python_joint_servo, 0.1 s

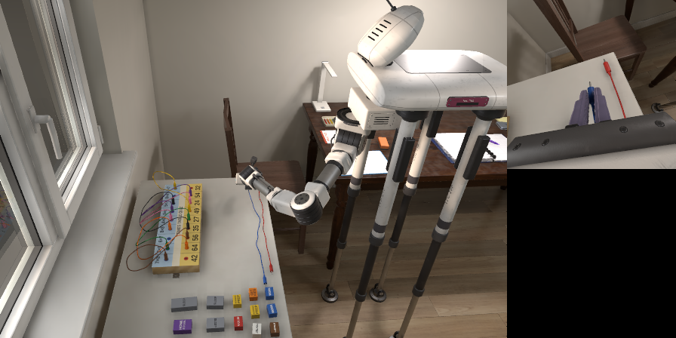R joints -57 76 111 120 -99 -40 -135, 610 -199 823, -6 -73 -68, -100 9 -1, 11. Torso joints 672. Base. Camera 735 1275 1907, -8 -82 -56, -100 8 2
arm.servo_j([-1.001, 1.333, 1.936, 2.088, -1.728, -0.702, -2.351])
arm.gripper.move(0.011)
torso.move(0.672)
base.move(0.000, 0.000, 0.000)

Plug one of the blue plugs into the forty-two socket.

arm.servo_j([-0.953, 1.449, 1.806, 1.980, -1.893, -0.978, -2.154])
arm.gripper.move(0.000)
